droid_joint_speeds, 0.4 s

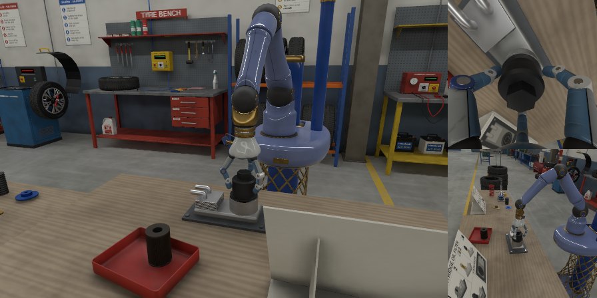R joints 7 33 4 107 -3 40 -119, 507 -27 117, 0 1 -100, -47 89 1, 78, tips 0 -47 146, 40 24 147, -41 23 146. Torso joints 592. Camera 1265 181 475, -90 -32 -30, -34 94 -1

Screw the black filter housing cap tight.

[-0.03, -0.01, -0.03, 0.01, 0.02, 0.00, 0.11, 0.59, 0.000, 0.027, -0.002, -0.030, -0.019, -0.005, 0.031, -0.018, -0.005, 0.000]
